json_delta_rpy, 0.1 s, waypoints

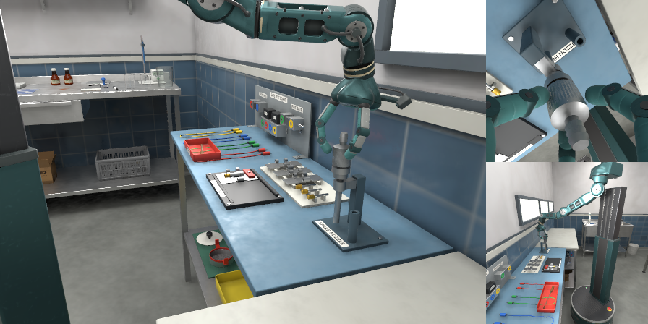R 384 -464 187, -29 5 -96, -94 18 29, 42, tips 0 -29 152, 26 15 152, -25 15 152. Base. Camera -304 -742 406, 74 59 -32, 62 -79 0

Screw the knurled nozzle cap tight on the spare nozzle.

{"arm": {"position": {"x": 0.6, "y": 0.3, "z": 0.8}, "rotation": {"roll": 0.3, "pitch": -0.4, "yaw": 29.0}, "grip": 0.31, "thumb": {"thumb_x": 0.0, "thumb_y": -2.0, "thumb_z": 1.0}, "index": {"index_x": 1.0, "index_y": 1.0, "index_z": 1.0}, "middle": {"middle_x": -1.4, "middle_y": 0.7, "middle_z": 1.1}}, "base": {"forward": 0.2, "left": 0.0, "turn_left": 0.0}}
